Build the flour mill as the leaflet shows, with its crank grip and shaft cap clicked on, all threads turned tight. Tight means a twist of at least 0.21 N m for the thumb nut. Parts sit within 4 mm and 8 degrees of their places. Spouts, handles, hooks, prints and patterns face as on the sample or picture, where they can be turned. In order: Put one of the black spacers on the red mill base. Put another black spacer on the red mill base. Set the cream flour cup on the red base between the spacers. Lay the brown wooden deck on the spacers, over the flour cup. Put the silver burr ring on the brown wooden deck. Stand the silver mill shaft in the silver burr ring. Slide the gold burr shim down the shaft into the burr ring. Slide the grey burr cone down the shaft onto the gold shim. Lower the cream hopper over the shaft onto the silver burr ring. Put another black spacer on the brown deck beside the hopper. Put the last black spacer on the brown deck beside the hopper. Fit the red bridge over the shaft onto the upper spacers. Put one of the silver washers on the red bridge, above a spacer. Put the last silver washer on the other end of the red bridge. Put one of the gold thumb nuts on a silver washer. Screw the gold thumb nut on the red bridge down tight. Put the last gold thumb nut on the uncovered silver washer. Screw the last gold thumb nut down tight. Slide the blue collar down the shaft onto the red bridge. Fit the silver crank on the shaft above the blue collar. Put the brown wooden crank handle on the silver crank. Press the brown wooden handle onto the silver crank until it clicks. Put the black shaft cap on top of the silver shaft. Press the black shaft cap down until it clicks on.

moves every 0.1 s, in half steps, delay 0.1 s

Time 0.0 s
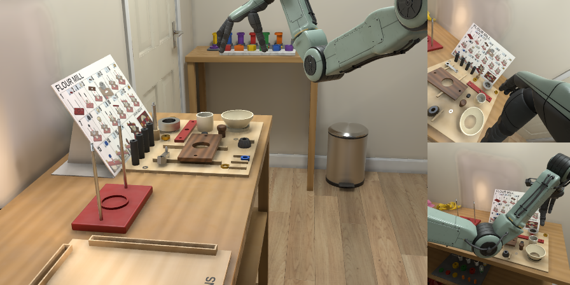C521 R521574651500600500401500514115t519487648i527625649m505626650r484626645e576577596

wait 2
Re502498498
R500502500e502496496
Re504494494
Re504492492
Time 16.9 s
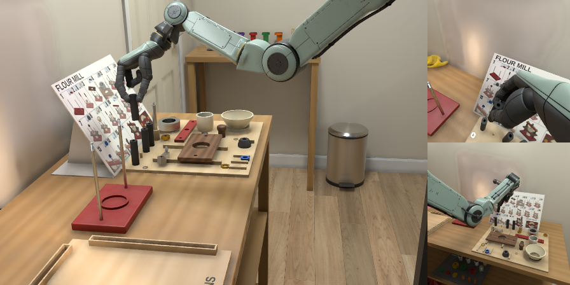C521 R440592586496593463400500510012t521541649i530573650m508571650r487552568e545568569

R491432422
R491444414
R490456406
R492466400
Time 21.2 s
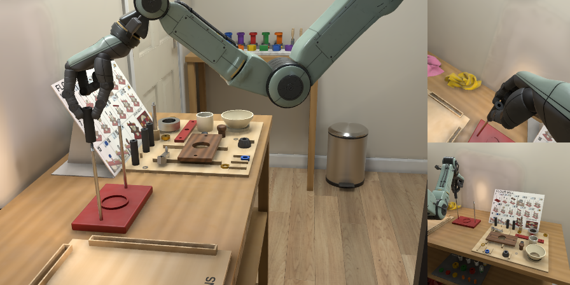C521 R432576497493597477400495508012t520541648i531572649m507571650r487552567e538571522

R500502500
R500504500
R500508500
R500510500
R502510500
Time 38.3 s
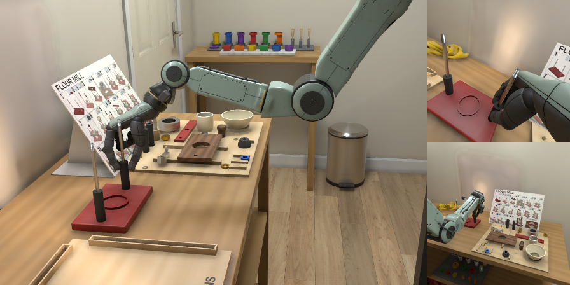C521 R440624537493595471400496509015t520538649i531573650m508572650r487552568e558586541

Rt500495500i500505500m500506500r500500501
Rt500492500i499509499m500509499r500498505
Ri499508500r500497508
Rt500496500r500497508
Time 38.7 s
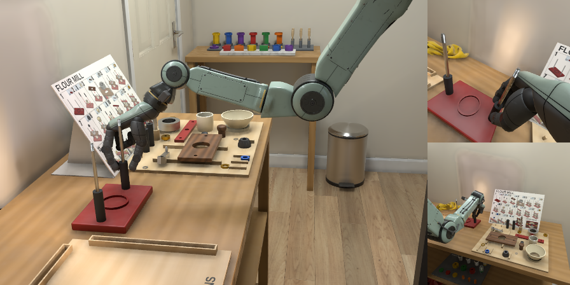C521 R440624537493595471400496509025t520534648i531578650m508578650r487551569e558586541

R500498500i500501500r500499506
R500484500t500496500i500503500m501504500r500500504
R500464502t500493500i500506500m501507500
R501436510t500490500i500509500m500510500
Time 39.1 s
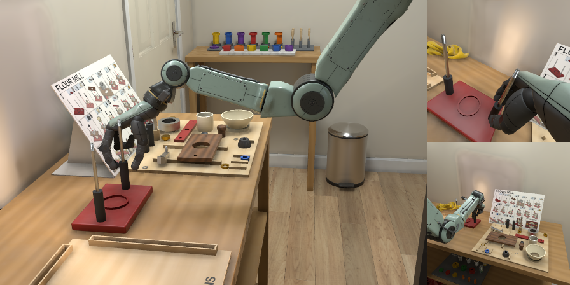C521 R440623537493595471401496509035t519529648i531583650m508583649r487548578e558586541

R501418524502502500500t500489500i500510500m500510500
R501426552504506498500t500489500i500511500m500511500
R501446578504508496500t500492500i500508500
R502470596504510496500
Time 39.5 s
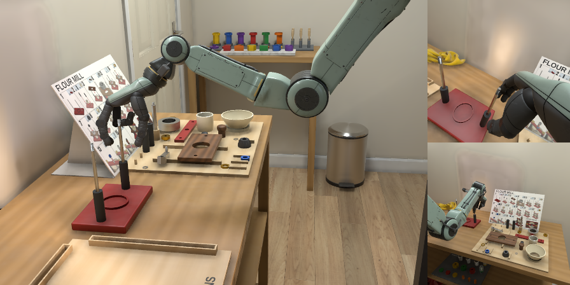C521 R440608543492596472401495511060t519517648i531596650m508596649r487549579e554583544

R502488604506512496500
R503496606508512496500
R502496604508512498500
R506496604508512498500
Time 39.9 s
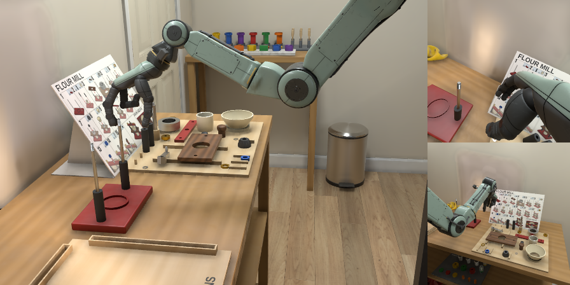C521 R440604566493597477402498520068t519512648i531600650m508600649r487549579e551580552

R510498604508512496500
R516496603506514496500
R524496601508514498500
R532496598508512498500
